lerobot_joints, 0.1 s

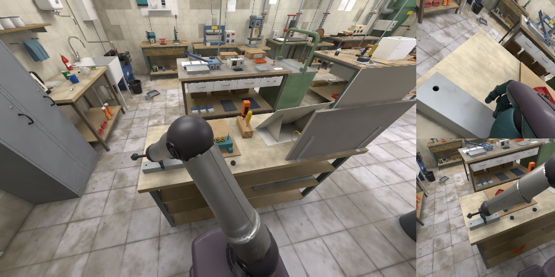R joints -37 39 0 95 -57 26 85, 551 301 50, -1 0 -100, 100 0 -1, 45, tips 15 6 124, 15 88 126, 6 43 74, -10 40 66, -22 39 59. Torso joints 678. Base. Camera 23 140 708, 71 -14 -69, -19 -98 0
{"j1.pos": -37.0, "j2.pos": 39.4, "j3.pos": 0.0, "j4.pos": 94.9, "j5.pos": -56.6, "j6.pos": 25.6, "j7.pos": 84.8, "grip.pos": 46, "thumb_x.pos": 15.4, "thumb_y.pos": 6.0, "thumb_z.pos": 124.3, "index_x.pos": 15.4, "index_y.pos": 87.8, "index_z.pos": 125.5, "middle_x.pos": 6.0, "middle_y.pos": 43.4, "middle_z.pos": 74.4, "ring_x.pos": -10.0, "ring_y.pos": 40.2, "ring_z.pos": 65.9, "little_x.pos": -21.6, "little_y.pos": 39.2, "little_z.pos": 59.2, "t1.pos": 678.1, "forward.pos": 0.0, "left.pos": 0.0, "turn_left.pos": 0.0}

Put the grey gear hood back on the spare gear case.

{"j1.pos": -38.0, "j2.pos": 40.5, "j3.pos": -1.3, "j4.pos": 95.1, "j5.pos": -57.7, "j6.pos": 24.4, "j7.pos": 86.6, "grip.pos": 46, "thumb_x.pos": 15.4, "thumb_y.pos": 6.1, "thumb_z.pos": 124.3, "index_x.pos": 15.4, "index_y.pos": 88.0, "index_z.pos": 125.5, "middle_x.pos": 6.0, "middle_y.pos": 43.5, "middle_z.pos": 73.9, "ring_x.pos": -10.0, "ring_y.pos": 40.2, "ring_z.pos": 66.0, "little_x.pos": -21.1, "little_y.pos": 39.1, "little_z.pos": 58.9, "t1.pos": 678.1, "forward.pos": 0.0, "left.pos": 0.0, "turn_left.pos": 0.0}
